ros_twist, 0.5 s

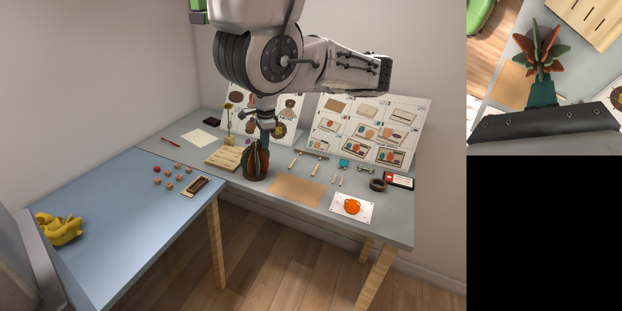R 683 254 938, 0 0 -100, 54 84 0, 2. Base. Camera 10 -271 1452, 58 60 -55, 71 -71 -4

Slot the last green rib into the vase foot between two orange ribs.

twist: {linear: {x: -0.001, y: 0.000, z: -0.010}, angular: {x: 0.00, y: 0.00, z: 0.00}}
gripper: {position: 0.000}
cmd_vel: {linear: {x: 0.000, y: 0.000}, angular: {z: 0.000}}
